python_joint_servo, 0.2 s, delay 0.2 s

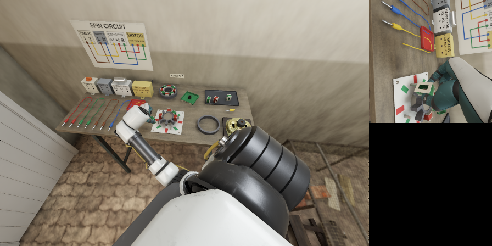R joints 14 -7 98 -38 -77 -3, 484 -304 109, -10 -49 -86, 98 -19 0, 12, tips 15 27 124, 15 63 125, 7 45 63, -10 43 56, -22 42 51. Torso joints 439. Base. Head -49 52. Camera 41 -60 685, 40 -46 -79, -76 -65 0
arm.servo_j([0.246, -0.113, 1.714, -0.661, -1.347, -0.049])
arm.gripper.move(0.012)
arm.move_thumb(0.015, 0.027, 0.124)
arm.move_index(0.015, 0.063, 0.125)
arm.move_middle(0.007, 0.045, 0.063)
arm.move_ring(-0.010, 0.043, 0.056)
arm.move_little(-0.022, 0.042, 0.051)
torso.move(0.439)
base.move(0.000, 0.000, 0.000)
head.move(-0.859, 0.908)

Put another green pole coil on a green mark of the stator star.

arm.servo_j([0.213, -0.067, 1.656, -0.629, -1.275, 0.009])
arm.gripper.move(0.000)
arm.move_thumb(0.017, 0.042, 0.120)
arm.move_index(0.017, 0.049, 0.120)
arm.move_ring(-0.010, 0.043, 0.055)
arm.move_little(-0.021, 0.041, 0.051)
